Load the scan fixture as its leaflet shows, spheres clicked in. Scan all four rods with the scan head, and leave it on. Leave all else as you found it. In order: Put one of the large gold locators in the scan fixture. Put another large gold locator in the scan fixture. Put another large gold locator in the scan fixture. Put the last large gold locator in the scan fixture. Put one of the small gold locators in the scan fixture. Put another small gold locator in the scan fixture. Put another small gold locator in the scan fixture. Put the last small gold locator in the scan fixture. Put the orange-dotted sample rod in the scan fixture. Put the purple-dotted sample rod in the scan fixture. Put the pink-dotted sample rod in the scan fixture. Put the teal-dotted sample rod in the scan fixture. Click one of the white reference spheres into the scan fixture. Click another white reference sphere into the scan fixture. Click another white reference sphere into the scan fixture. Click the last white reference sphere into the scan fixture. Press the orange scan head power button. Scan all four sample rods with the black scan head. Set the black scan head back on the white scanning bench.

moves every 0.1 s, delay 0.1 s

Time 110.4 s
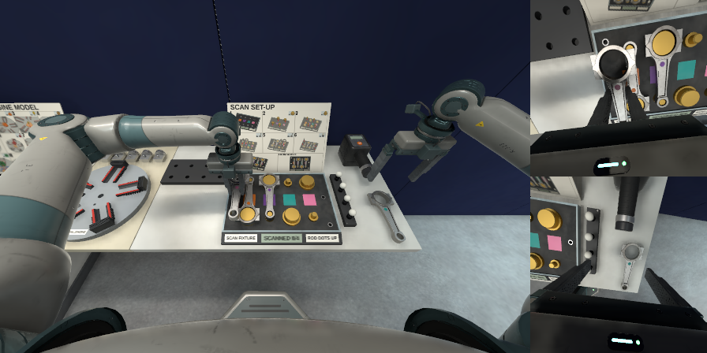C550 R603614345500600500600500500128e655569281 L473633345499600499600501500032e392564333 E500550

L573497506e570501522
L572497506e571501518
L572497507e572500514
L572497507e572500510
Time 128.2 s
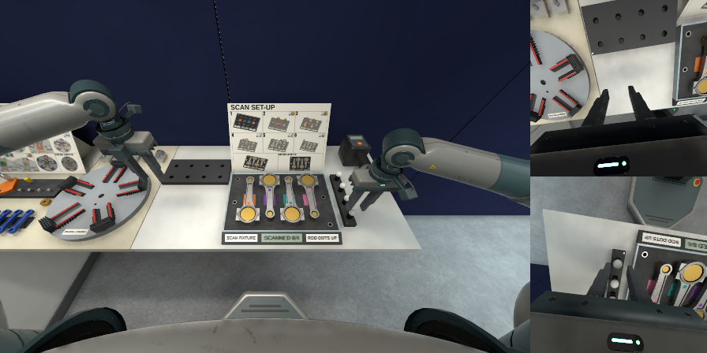C550 R576635329499600500400499500038e651568289 L406615346500600500600500500046e344553287 E500550

hold
hold
R500505498e500498501
R500512498e499502501
R501517498
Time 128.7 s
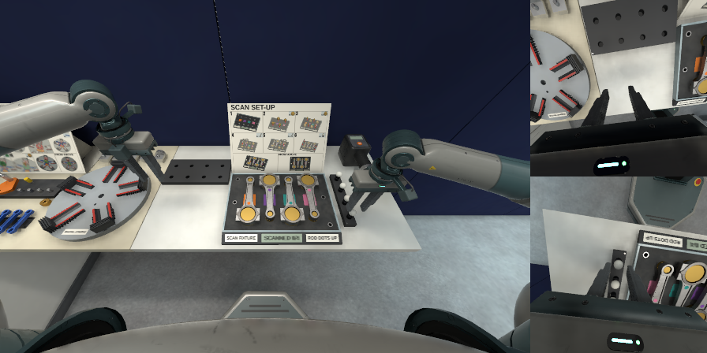C550 R577636329500600500400500500038e651569289 L406615346500600500600500500046e344553287 E500550

R501519498
R500517499 L500499499
R500514498
R500509499
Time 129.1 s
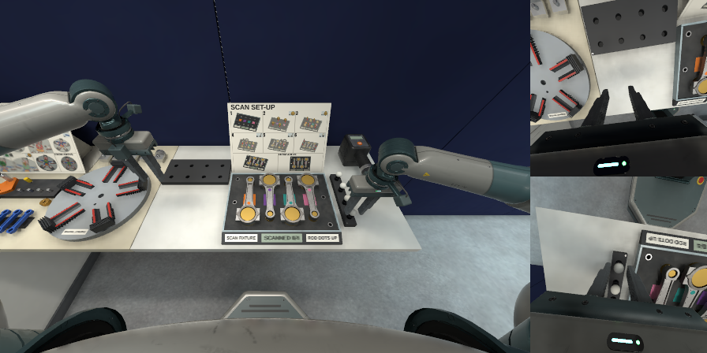C550 R577641329500600499400500500038e651570288 L406615346500600500600500500046e344552287 E500550

hold
R500501499
R500500499501500500462
hold
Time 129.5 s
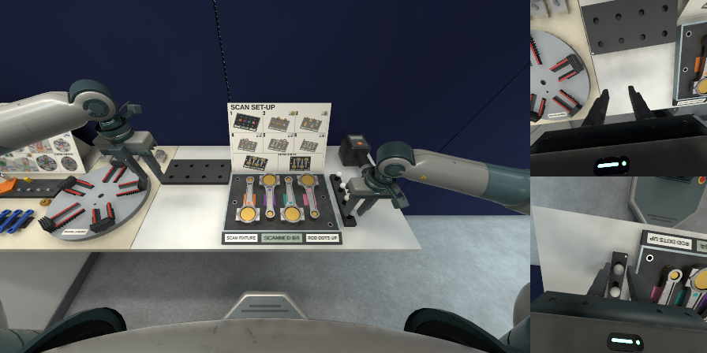C550 R577643329500600500400500500038e651571288 L406615346500600500600500500046e344552287 E500550

hold
hold
R500497499
R500487499
R499474499
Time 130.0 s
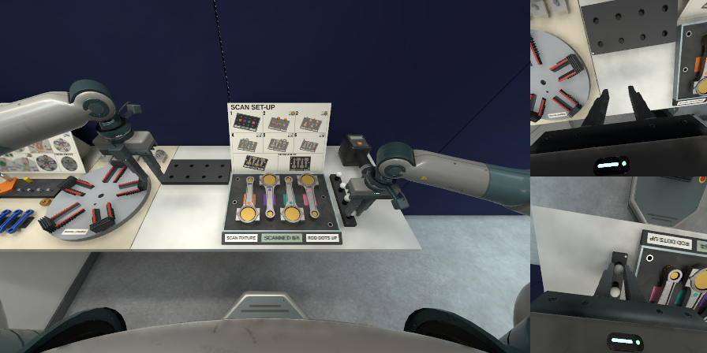C550 R577643329500600500400500500023e651571288 L406615346500600500600500500046e344552287 E500550

R496458498
R489449495
R472455489
R456472482e473495541
